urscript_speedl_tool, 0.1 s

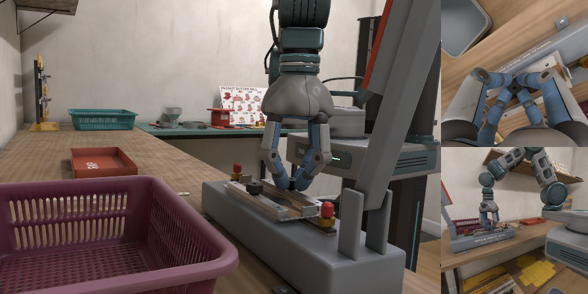R 116 131 563, -1 100 0, -80 -1 -60, 18, tips 0 -18 157, 19 0 157, 0 19 158, -18 0 157. Camera 230, 1 15 99, 100 -3 0

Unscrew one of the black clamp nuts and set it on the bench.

speedl(in_tool([-0.003, -0.003, 0.000, -0.01, 0.03, -2.08]), a=5)
rq_move(250)
set_thumb([0.000, 0.000, 0.000])
set_index([0.000, 0.000, 0.000])
set_middle([0.000, 0.000, 0.000])
set_ring([0.000, 0.000, 0.000])
